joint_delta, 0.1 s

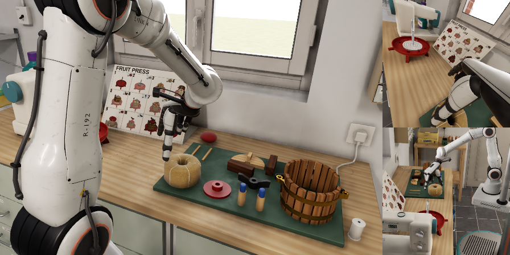R joints -14 9 117 40 54 -89, 493 279 130, -22 17 -96, 54 84 3, 98, tips 21 -15 175, 21 148 176, 9 61 105, -14 57 94, -31 55 85. Torso joints 529. Base. Camera -46 -375 582, 65 63 -42, 71 -71 3

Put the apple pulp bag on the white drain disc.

R558517481457552443501t500500500i500500500m500500499r500500500l500500500 B500500500
